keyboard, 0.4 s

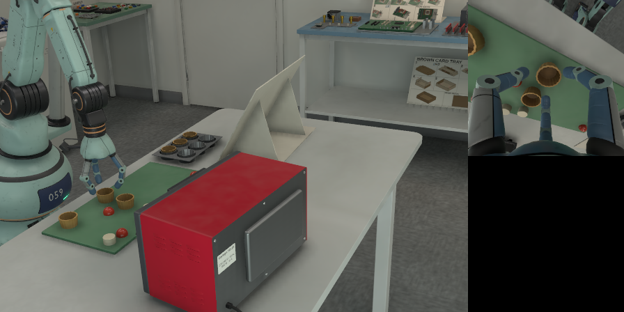R -398 708 1487, 0 100 0, 53 0 85, 63, tips 0 -39 146, 34 20 146, -34 19 146. Base. Camera 1520, -2 40 92, 100 5 0

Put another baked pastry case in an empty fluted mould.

> d1 f15 w4
